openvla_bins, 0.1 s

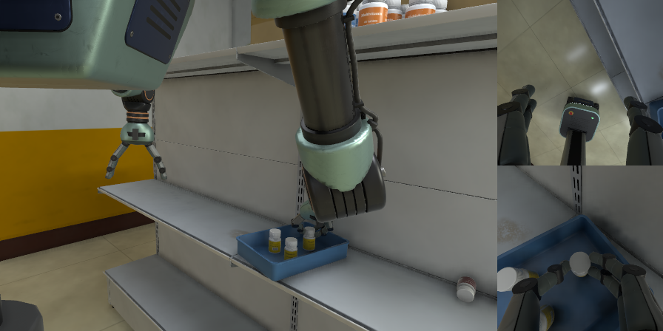R 177 186 928, -2 63 77, 100 0 3, 25, tips 0 -22 146, 12 21 147, -12 19 147. L -322 24 930, -7 98 17, 98 4 18, 126, tips 0 75 145, 12 -74 147, -12 -74 147. Camera 1085, 2 -98 -18

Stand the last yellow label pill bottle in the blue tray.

128 128 128 128 128 128 60 128 127 128 128 129 128 128 129 128 128 128 128 128 128 128 255 128 128 128 128 128 128 128 128 128
